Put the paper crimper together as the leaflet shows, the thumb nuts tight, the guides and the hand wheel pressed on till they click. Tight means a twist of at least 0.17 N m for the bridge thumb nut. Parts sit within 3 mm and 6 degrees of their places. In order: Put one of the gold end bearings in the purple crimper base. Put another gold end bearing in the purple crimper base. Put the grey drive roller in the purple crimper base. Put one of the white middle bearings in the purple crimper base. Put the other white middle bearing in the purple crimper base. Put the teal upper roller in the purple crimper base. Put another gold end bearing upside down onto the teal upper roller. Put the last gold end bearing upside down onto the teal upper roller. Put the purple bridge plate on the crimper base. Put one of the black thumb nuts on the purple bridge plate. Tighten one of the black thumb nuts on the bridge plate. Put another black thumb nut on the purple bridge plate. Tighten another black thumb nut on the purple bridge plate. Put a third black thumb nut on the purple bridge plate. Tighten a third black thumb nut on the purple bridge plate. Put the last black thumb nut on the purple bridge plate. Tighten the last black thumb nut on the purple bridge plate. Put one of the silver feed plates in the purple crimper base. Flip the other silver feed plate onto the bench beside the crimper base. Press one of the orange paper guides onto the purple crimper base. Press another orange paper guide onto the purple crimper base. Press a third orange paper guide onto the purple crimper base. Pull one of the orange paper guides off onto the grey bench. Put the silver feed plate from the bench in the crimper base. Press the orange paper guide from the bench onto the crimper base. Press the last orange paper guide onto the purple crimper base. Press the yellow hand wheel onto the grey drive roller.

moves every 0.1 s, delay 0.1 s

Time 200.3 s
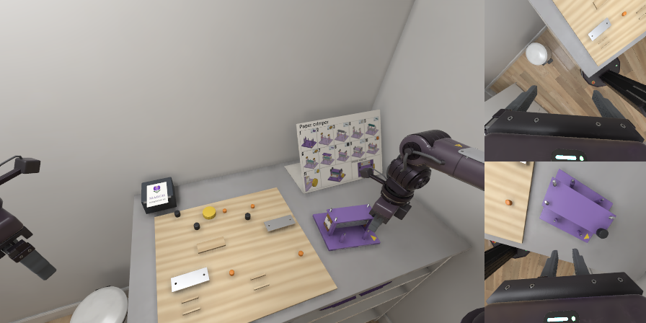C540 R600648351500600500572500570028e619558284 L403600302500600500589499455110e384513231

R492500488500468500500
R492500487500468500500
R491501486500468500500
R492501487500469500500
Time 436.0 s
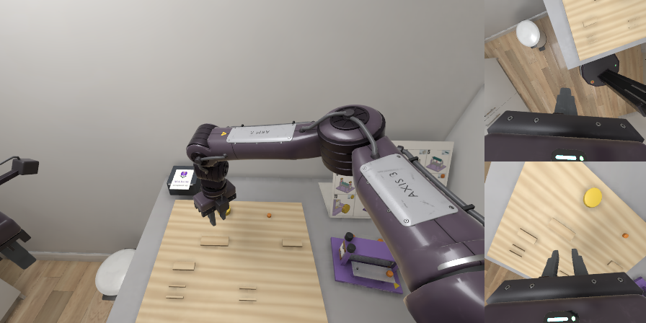C540 R483645357500600500579500562025e544551326 L406598300501600499589499455000e382518230

R541499524500504500500e519498501
R545508527500505500500
R543514528500505501504
R542521526500505500500
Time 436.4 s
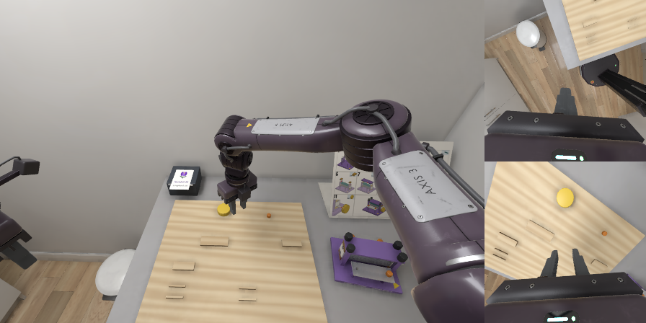C540 R499647368500600500582500557029e553549326 L406598300501600499589499455000e381518230

R540524524500505500500
R539526524501504500500
R539528523501504500500
R534530520500504500500
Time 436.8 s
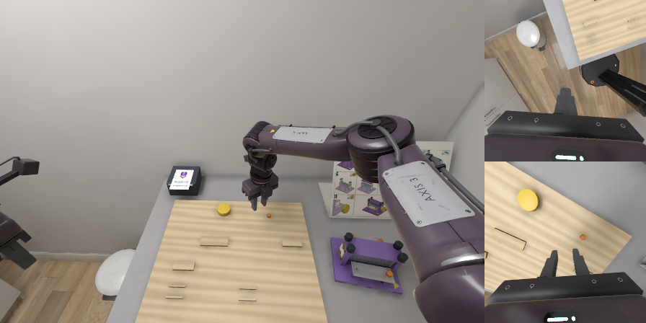C540 R517658380500600500586500551029e558556326 L406598300501600499589499455000e382518230

R528531517500503500500
R516529509501502500500
R505523501e486516498
R500512498
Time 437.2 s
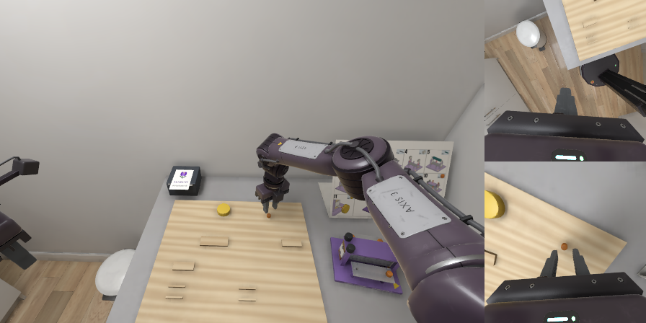C540 R526672386500600500588500547029e554566325 L405598299500600499589499455000e381518230

hold
hold
R501499498
R501500498
